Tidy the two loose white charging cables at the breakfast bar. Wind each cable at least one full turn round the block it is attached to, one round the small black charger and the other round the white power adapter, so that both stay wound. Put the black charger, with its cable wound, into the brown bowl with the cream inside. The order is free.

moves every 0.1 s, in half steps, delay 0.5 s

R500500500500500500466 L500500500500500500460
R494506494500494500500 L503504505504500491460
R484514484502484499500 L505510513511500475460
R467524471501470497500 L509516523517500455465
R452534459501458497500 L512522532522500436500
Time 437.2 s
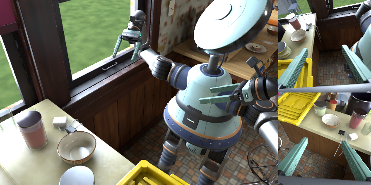C538 R484630479472551419406501533080e511661561 L559616397428553544558512580080e625645343

R440544445502448499500 L518526538525498420500
R425554433501442502500 L522526541525496409500
R417562426502440503500 L522524541524494402500
R414566425504440507500 L522520541520492400500
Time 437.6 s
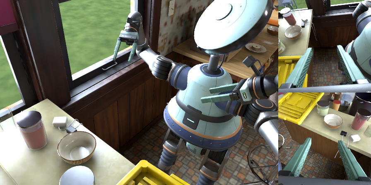C538 R482632476479552417403501525057e510662560 L560618399435559547559500581053e624644343

R416566424508444509500 L522514538517492399500
R415566423512446512500 L521508536514492399500
R417564426515450514500 L517506532509492402500
R420562431518456515500 L513502530505496406500
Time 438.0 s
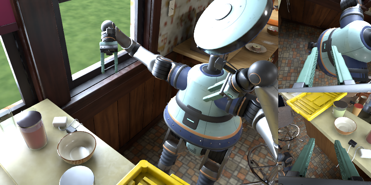C538 R466644462518553417402501479046e493656553 L565623409484577561538447576032e610632346

R425558435520462518500e441466354 L511500526504498409500
R431558439521468520500e459468352 L509498523502500408500
R438554446518476519500 L505496520499502412500
R446556453517482518500 L502494520499506408500
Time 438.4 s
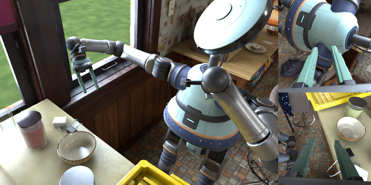C538 R447658446545561435419498442046e470646530 L569625416535562570485430570032e598631350

R456556461514488515500 L496496516499508403500
R472550472508494509500 L491496512500508414500
R483544482 L489496509501508427500
R493524492 L491498508501506446500
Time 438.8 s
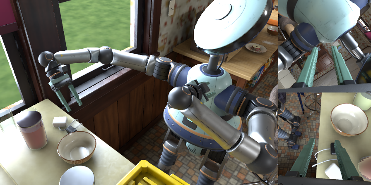C538 R433671433550575457436499423046e461640498 L571625421566525570444454569032e590636352

L493500504499504463500
L497500502500502481500
hold
L500500500500500500500
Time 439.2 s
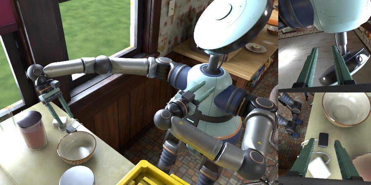C538 R426682427548581465441500420046e461641480 L569624424573478565432495574032e587646352

hold
R500504500
R505522504
R510538508500502500500
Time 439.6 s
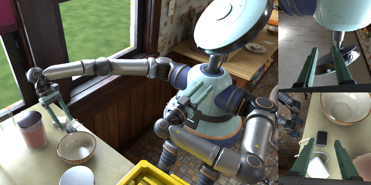C538 R426683427547581465440500420046e461642480 L568624425569465563434506575032e587649352

R509546507
R508544502
R508536498
R503526498
R502514499
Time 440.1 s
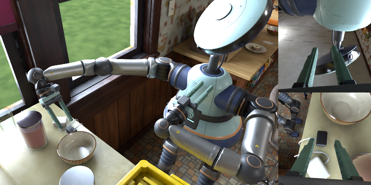C538 R426686428547581465440500420046e460644485 L568624425569466564434506575032e588649352

hold
hold
R500504500500500500460
R500504500500500500460
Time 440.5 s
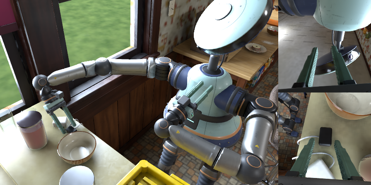C538 R428694428547581465440500420046e460647488 L568624425569466564434506575032e588649352

R499504498500502500460
R498504497500502500466
R498504497
hold
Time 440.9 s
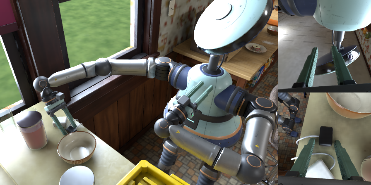C538 R428695428547581465440500420046e460647488 L568624425569466564434506575032e588649352

hold
hold
hold
hold
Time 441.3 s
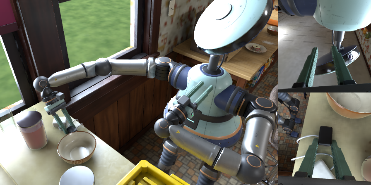C538 R428695428547581464439501421029e460647488 L568624425569466564434506575032e588649352

hold
R499502498 L497500499499500498500
R499488498 L495498503492496491500
R499466498 L491496508483492480500
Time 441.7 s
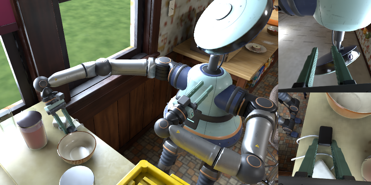C538 R428695428547581464439501421029e460647488 L568624425569466564434506575032e588649352

R505440501498498501500 L487496513476488468500e530470487
R515420505496498498500 L480494517468484458500
R539408503489498493500 L475494520465480449500
R563402497482496492500e504476565 L470496520467478440500
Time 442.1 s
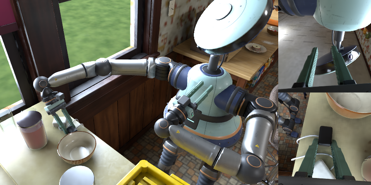C538 R428695428547581464439501421029e460647488 L568624425569466564434508575032e588648351

R579404495476494495500 L469500518471476436500
R583410495477496500500 L467502515477476434500
R586414496480500505500 L467506510489480430500
R584416497481502511500 L466512506499484428500
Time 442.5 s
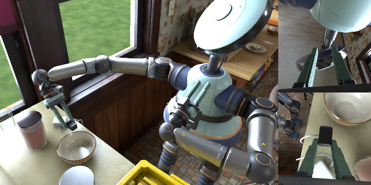C538 R429684428547580464440500420029e460643490 L565623427555463575433534566032e594643349

R583416495484504516500 L465518500508486428500
R583416495486506520500 L463522496514486426500e535502496
R583418495489506521500 L458526492518486429500
R581420496487506522500 L454530490518488429500
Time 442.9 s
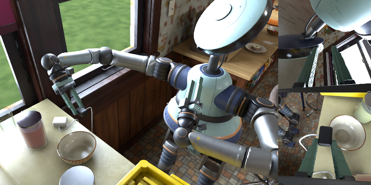C538 R445664427550573453442489419029e461640505 L558622431524462589451575545032e606636346

R575424493488506519500 L451536485519488430500
R570428493490506518500e506468499 L449542481521486429500
R566436494490504515500 L448548479521486429500
R559442493489504513500 L446550479521486429500
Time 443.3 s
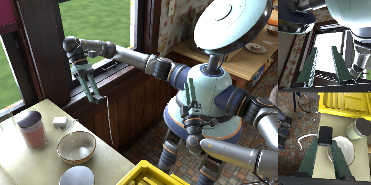C538 R462646426540572443442472424029e465638516 L550626432491453588492588546032e615636345

R549450492489502509500 L445556477521484429500
R541458494491502508500 L445562474519484430500e508492502
R535466496492502507500 L444564473516484433500e499482503
R528470497493500504500 L447566473514484434500e493478504
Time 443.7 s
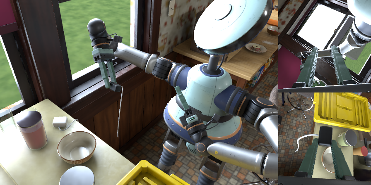C538 R481627424524572435444456430029e466630516 L538635428454455577535570562032e621638344

R520478498494500501500 L455560475510484443500e490484503
R513488499 L463552477507486454500e491496501
R508494498498500501500 L474538483506490466500e492500498
L484526489503494477500e493496500
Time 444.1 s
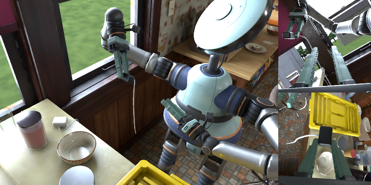C538 R490617423518569430446447435029e467626514 L528646424430472566555539574032e623638344

L490514492502496487500
hold
hold
hold
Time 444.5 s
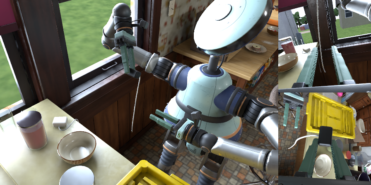C538 R495613423516566427447444437029e468624513 L518658419418499557557507582032e621635345

hold
hold
hold
hold
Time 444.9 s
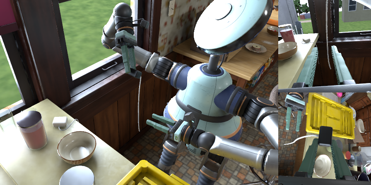C538 R495612422516566427447443437029e468623513 L516662417416508554555500584032e620635345

L481504511e472502503
L460508523500502500500e441502507
L440512536499504498500e417496512
R498498501 L431514541499504498495e406490521
